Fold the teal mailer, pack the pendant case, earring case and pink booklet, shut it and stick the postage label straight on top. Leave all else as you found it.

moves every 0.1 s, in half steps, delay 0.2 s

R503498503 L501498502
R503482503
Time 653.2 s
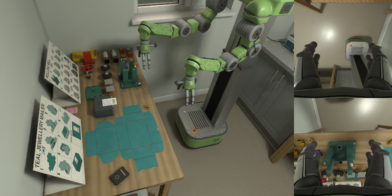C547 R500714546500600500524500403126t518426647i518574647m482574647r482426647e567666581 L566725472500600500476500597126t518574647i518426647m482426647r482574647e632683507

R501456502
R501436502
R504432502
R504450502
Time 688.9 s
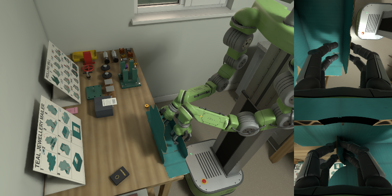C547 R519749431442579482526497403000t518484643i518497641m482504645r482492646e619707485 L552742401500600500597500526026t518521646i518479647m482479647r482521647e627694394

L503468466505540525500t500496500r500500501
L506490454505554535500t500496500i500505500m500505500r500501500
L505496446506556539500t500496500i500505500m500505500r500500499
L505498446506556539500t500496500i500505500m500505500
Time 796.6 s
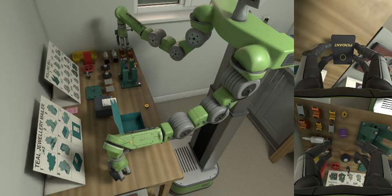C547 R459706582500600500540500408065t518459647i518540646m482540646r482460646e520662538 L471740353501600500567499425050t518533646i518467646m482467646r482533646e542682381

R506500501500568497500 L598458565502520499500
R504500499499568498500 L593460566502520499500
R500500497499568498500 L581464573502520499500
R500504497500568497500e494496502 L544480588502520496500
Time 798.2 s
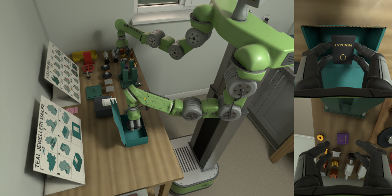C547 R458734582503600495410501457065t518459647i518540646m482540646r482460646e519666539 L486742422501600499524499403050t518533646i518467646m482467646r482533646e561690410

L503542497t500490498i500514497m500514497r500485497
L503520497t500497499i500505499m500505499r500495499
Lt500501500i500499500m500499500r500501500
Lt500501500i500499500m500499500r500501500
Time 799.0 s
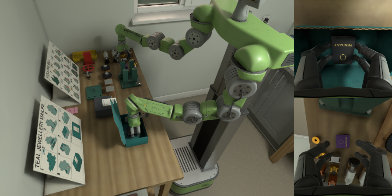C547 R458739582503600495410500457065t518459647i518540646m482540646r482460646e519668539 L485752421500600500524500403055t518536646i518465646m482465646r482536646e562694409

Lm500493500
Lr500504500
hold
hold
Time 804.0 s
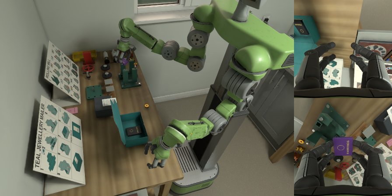C547 R463704529486599494452488413044t518470647i518531646m482531646r482470646e540669510 L509709354467594505521513403039t518527647i518473646m482472647r482527646e583688391

R527532379505462496500
R527534379505464493500
R528534381505464493500
R528536381505464493500
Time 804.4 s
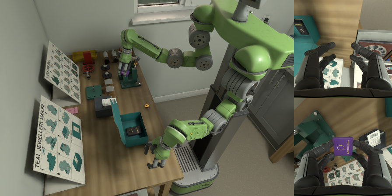C547 R467709504486599494478491403044t518470647i518531646m482531646r482470646e547676501 L508709354467594505521513403039t518527647i518473646m482472647r482527646e583688391

R528536381506464495500
R528536383506464495500
R528534383505466493500
R527532382504474492500
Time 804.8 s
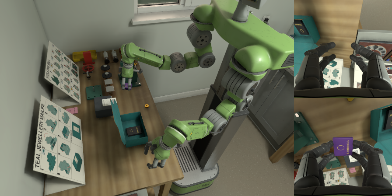C547 R472717479491600496503497400044t518470647i518531646m482531646r482470646e550679494 L508709354467594505521513403039t518527647i518473646m482472647r482527646e583688391

R525526380502482493500
R527524379502490493500
R527522379501498492500
R525520380500500490500
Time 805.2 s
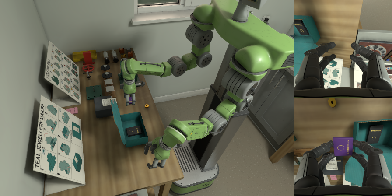C547 R478724454497600500523500403044t518470647i518531646m482531646r482470646e547679486 L508709354467594505521513403039t518527647i518473646m482472647r482527646e583688391

R524524384498500491500
R518544412498500494500
R512566443499502496500
R508576475
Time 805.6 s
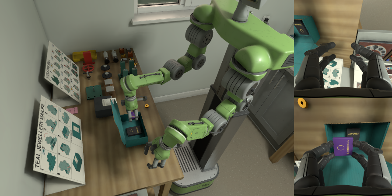C547 R483729429504600501525500403044t518470647i518531646m482531646r482470646e542677474 L509709354467594505521513403039t518527647i518473646m482472647r482527646e583688391

R503572495
R501552504497500503500
R499532506t500511497i500484496m500486497r500514496
R500514503t500504499i500495499m500495499r500505499
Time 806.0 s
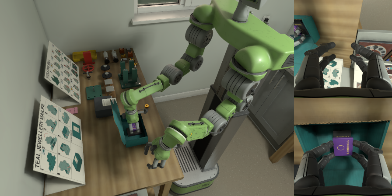C547 R485745421506600502524500403044t518470647i518531646m482531646r482470646e540683470 L508709354467594506521513403039t518527647i518473646m482472647r482527646e583688391

Rt500499500i500501500m500501500r500499500
Rt500499500i500501500m500501500r500499500
Rt500498500i500501500m500502500r500498500
Rt500498500i500502500m500502500r500498500
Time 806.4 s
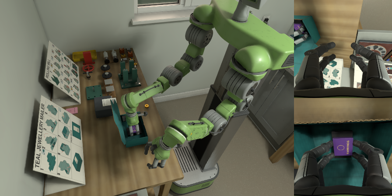C547 R485748421505600501524500403048t518468647i518533647m482533646r482469646e540684470 L509709354467594506521513403039t518527647i518473646m482472647r482527646e583688391

Rt500494500i500506500m500506500r500494500
Rt500492500i500508500m500507500r500492500
Ri500506500
hold
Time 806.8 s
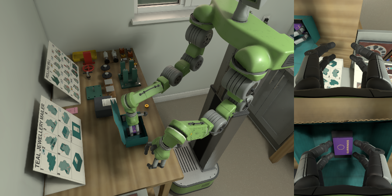C547 R485748421505600501524500403058t518463647i518537647m482537646r482464646e540684470 L509709354467594506521513403039t518527647i518473646m482472647r482527646e583688391

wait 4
R501498504
R499500506
hold
hold
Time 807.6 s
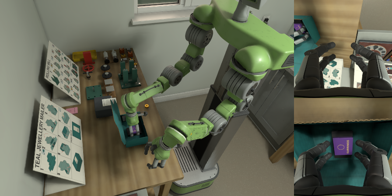C547 R485748421505600501524500403064t518460647i518540646m482540646r482460646e540684470 L509709354467594506521513403039t518527647i518473646m482472647r482527646e583688391

hold
R503466503
R503434503
R501418502
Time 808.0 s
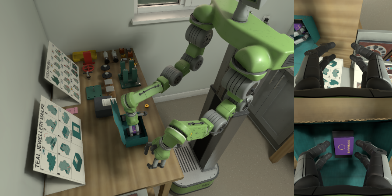C547 R484746421505600501524500403064t518460647i518540646m482540646r482460646e540683471 L508709354467594506521513403039t518527647i518473646m482472647r482527646e583688391

R502424512502504499500t500497500i500503500m500503500r500497500
R498438551500524500500t500492500i500508500m500508500r500492500
R495458598501546502500t500487500i500514500m500514500r500486500
R492476619503562500500e524504558
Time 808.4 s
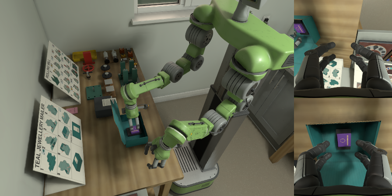C547 R484732423505600501521500402067t518458647i518541647m482542646r482459646e540677471 L509709354467594506521513403039t518527647i518473646m482472647r482527646e583688391

R489486615503570500500i500507500m500507500
R486492608503574500500
R482494603503574500500
R477498592503574500500
